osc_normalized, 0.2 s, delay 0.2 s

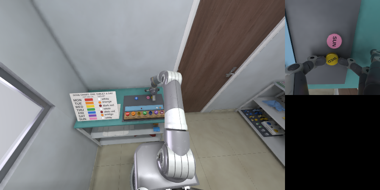R 742 -47 21, 5 0 -100, 100 -2 5, 32, tips 0 -30 158, 30 116 164, 0 25 160, -30 116 164. Base. Camera 18 149 921, 65 -6 -76, -10 -100 0

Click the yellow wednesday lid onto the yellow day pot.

[-0.106, 0.088, 0.145, 0.000, 0.000, 0.000, 0.78, 0.000, 0.007, -0.005, 0.000, -0.011, 0.004, 0.000, -0.009, -0.005, 0.000, -0.007, 0.002, 0.000, 0.000, 0.000]
